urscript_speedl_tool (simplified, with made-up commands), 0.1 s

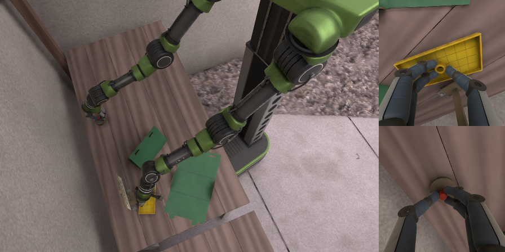R -534 1307 636, -2 100 -3, 100 3 5, 8, tips 0 -13 146, 12 12 147, -12 11 147. L -250 1323 221, -11 99 1, -40 -4 -91, 12, tips 0 15 146, 12 -17 146, -12 -13 147. Base. Camera 2194, -3 91 41, 100 3 0

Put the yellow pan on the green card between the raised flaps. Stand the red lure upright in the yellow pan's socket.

right: speedl(in_tool([-0.004, -0.001, -0.009, 0.00, 0.00, 0.00]), a=5)
right: rq_move(255)
right: set_thumb([0.000, 0.044, -0.014])
right: set_index([0.000, 0.003, -0.011])
right: set_middle([0.000, -0.037, -0.009])
left: speedl(in_tool([-0.001, 0.001, -0.007, 0.00, 0.00, 0.00]), a=5)
left: rq_move(255)
left: set_thumb([0.000, -0.039, -0.017])
left: set_index([0.000, 0.030, -0.008])
left: set_middle([0.000, 0.026, -0.016])
set_base([0.000, 0.000, 0.00])
